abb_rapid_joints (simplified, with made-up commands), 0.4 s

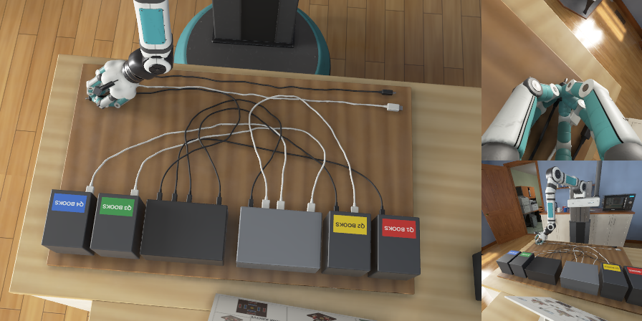R joints 29 70 104 56 -42 101, 470 -384 35, 14 -71 -69, -97 3 -23, 6, tips 0 -10 143, 8 -3 143, 5 7 143, -4 13 145, -11 -8 145. Torso joints 852. Base. Camera 1075 31 1412, -31 -2 -95, -7 100 0
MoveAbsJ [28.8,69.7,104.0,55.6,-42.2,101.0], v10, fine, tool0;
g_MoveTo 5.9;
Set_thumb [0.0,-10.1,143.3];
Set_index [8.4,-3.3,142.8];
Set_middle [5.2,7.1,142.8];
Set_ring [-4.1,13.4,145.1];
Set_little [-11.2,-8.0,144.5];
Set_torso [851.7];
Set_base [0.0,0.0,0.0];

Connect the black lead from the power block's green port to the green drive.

MoveAbsJ [30.6,61.2,112.6,45.6,-41.7,102.7], v150, fine, tool0;
g_MoveTo 0.0;
Set_thumb [0.0,-1.5,137.8];
Set_index [-4.4,1.6,133.3];
Set_middle [-2.7,-3.9,133.9];
Set_ring [3.7,-4.6,133.1];
Set_little [4.6,1.8,132.9];
Set_base [0.1,0.0,0.0];
